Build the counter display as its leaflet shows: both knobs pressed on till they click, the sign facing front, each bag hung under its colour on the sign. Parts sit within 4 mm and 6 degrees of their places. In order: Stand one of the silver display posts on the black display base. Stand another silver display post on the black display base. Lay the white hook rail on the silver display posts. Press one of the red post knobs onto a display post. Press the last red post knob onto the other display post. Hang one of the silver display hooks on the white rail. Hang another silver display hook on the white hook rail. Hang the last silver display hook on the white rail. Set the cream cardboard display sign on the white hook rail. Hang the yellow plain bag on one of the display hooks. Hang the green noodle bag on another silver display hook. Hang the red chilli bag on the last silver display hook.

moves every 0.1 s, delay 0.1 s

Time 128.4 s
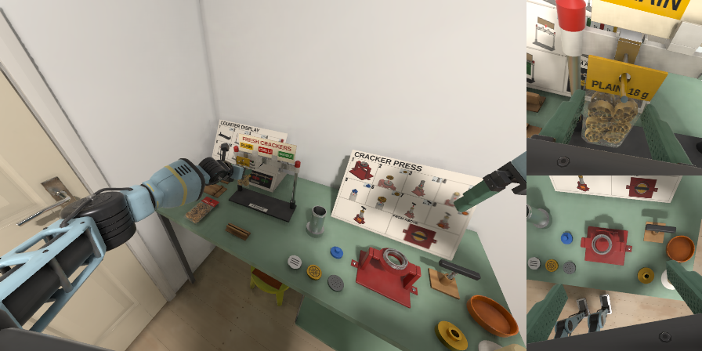C536 R608565309505595530599500483110e644552237 L483617418539549578589501455063e423574310

hold
hold
hold
hold
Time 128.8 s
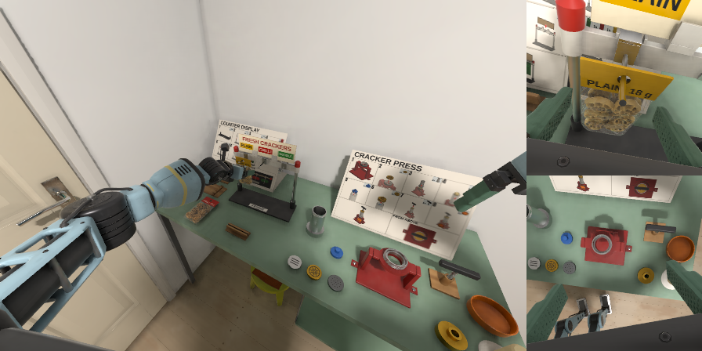C536 R608565309505595530599500483110e644552237 L483617418539549578589501455090e423574310

hold
hold
hold
hold
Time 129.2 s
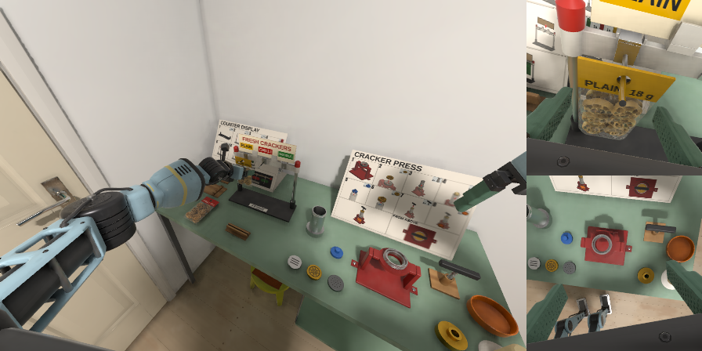C536 R608565309505595530599500483110e644552237 L483617418539549578589501455090e423574310

hold
hold
hold
hold
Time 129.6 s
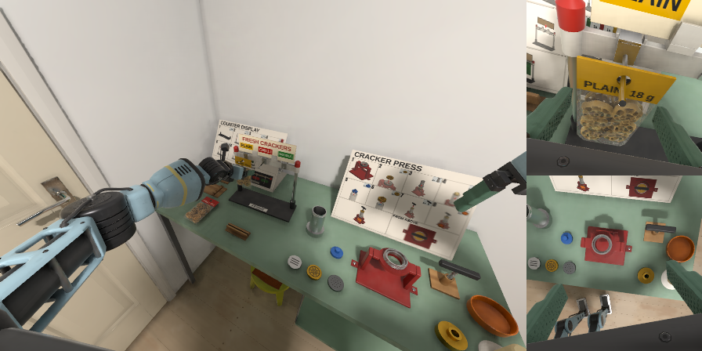C536 R608565309505595530599500483110e644552237 L483617418539549578589501455090e423574310

hold
hold
hold
hold
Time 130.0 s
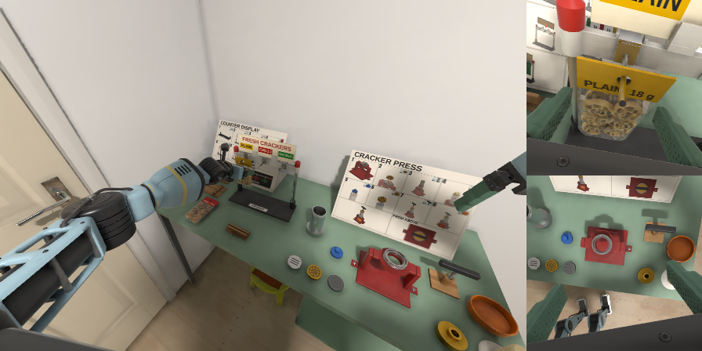C536 R608565309505595530599500483110e644552237 L483617418539549578589501455090e423574310

hold
hold
hold
hold
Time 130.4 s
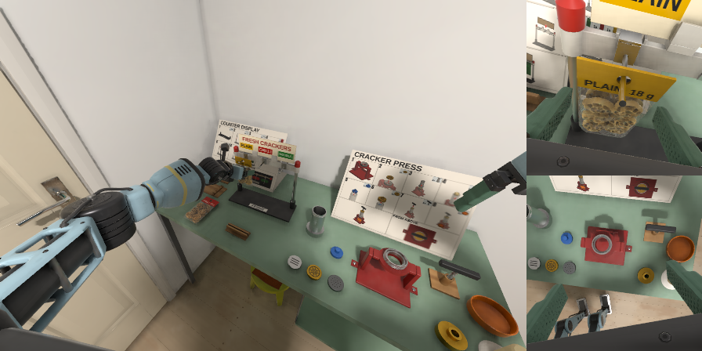C536 R608565309505595530599500483110e644552237 L483617418539549578589501455090e423574310

hold
hold
hold
hold
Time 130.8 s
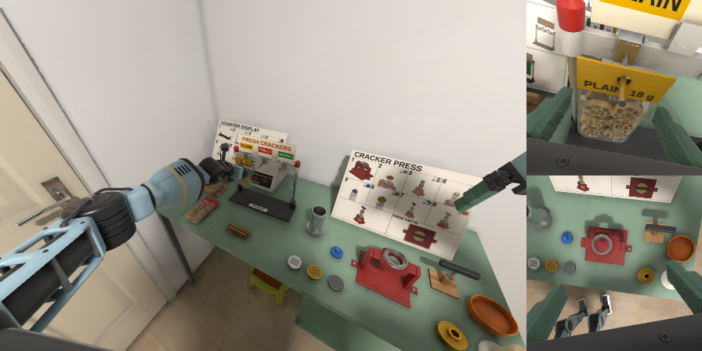C536 R608565309505595530599500483110e644552237 L483617418539549578589501455090e423574310

hold
hold
hold
hold
